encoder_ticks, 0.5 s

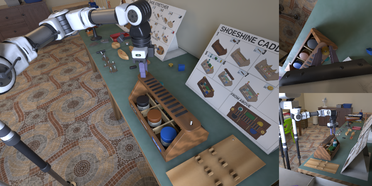R joints -42 92 82 111 85 97 162, 688 -106 154, 0 0 -100, 78 63 0, 24. Torso joints 593. Base. Camera 369 -539 514, 41 63 -66, 79 -61 -9
1566,3089,2975,3315,3021,3153,3886,24,593,0,0,2048

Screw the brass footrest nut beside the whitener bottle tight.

1572,3091,2979,3312,3021,3155,3890,39,593,0,0,2048
